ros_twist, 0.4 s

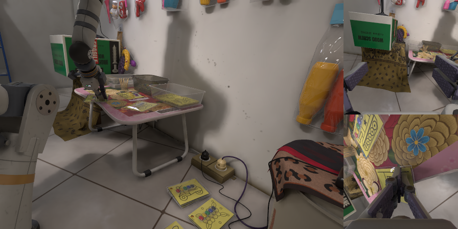R 462 -135 289, 62 3 -79, -78 -4 -62, 0. L 410 413 439, 78 -62 -7, -61 -78 11, 120. Camera -281 -478 495, 94 5 -33, 7 -100 6

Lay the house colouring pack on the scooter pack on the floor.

right_twist: {linear: {x: -0.016, y: 0.022, z: 0.046}, angular: {x: -0.01, y: -0.05, z: -0.15}}
right_gripper: {position: 0.000}
left_twist: {linear: {x: 0.000, y: 0.000, z: 0.000}, angular: {x: 0.00, y: 0.00, z: 0.00}}
left_gripper: {position: 0.120}
